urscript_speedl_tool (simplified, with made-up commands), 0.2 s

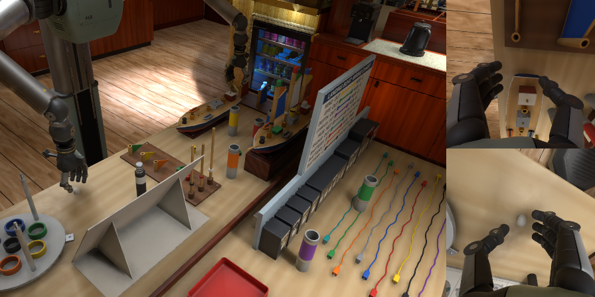R -484 858 945, -1 100 1, 15 -1 99, 40, tips 0 -29 145, 23 27 147, 0 28 146, -23 27 146. L 132 752 1734, 2 100 5, 79 1 -62, 63, tips 0 41 145, 23 -40 146, 0 -40 147, -23 -39 146. Base. Camera 1726, 4 57 82, 100 -7 0

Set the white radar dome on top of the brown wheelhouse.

right: speedl(in_tool([-0.005, 0.003, 0.083, 0.04, -0.04, 0.00]), a=5)
right: rq_move(174)
right: set_thumb([0.000, 0.000, 0.000])
right: set_index([0.000, 0.000, 0.000])
right: set_middle([0.000, 0.000, 0.000])
right: set_ring([0.000, 0.000, 0.000])
left: speedl(in_tool([0.000, 0.000, 0.000, 0.00, 0.00, 0.00]), a=5)
left: rq_move(127)
left: set_thumb([0.000, 0.000, 0.000])
left: set_index([0.000, 0.000, 0.000])
left: set_middle([0.000, 0.000, 0.000])
left: set_ring([0.000, 0.000, 0.000])
set_base([0.000, 0.000, 0.00])
